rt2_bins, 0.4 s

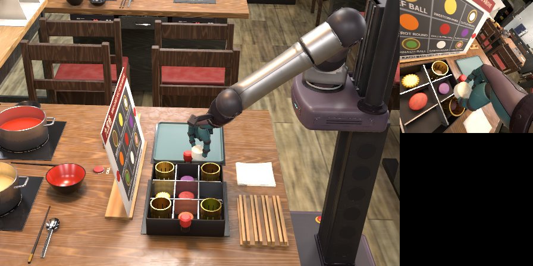R 461 241 149, 0 0 -100, 58 -82 0, 26, tips 15 18 124, 15 74 126, 6 43 69, -10 41 62, -21 40 56. Base. Camera 473 1589 1060, -1 -84 -54, -100 -1 3

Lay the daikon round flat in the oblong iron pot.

0 107 179 105 128 128 128 225 128 128 128 128 128 128 128 128 128 128 128 128 128 128 128 128 128 128
